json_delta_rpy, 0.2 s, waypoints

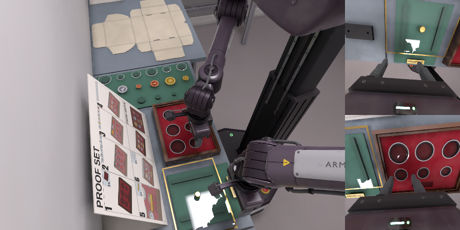R 326 63 56, 0 0 -100, -14 -99 0, 49. L 314 308 99, 0 -1 -100, -15 -99 1, 81. Base. Camera 562 462 822, -21 -55 -81, -93 37 -1

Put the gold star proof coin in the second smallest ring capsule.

{"right": {"position": {"x": -7.7, "y": -24.0, "z": 11.4}, "rotation": {"roll": 0.2, "pitch": -0.2, "yaw": -0.2}, "grip": 0.34}, "left": {"position": {"x": -0.5, "y": -0.7, "z": 0.4}}, "base": {"forward": -0.1, "left": 0.4, "turn_left": 0.0}}
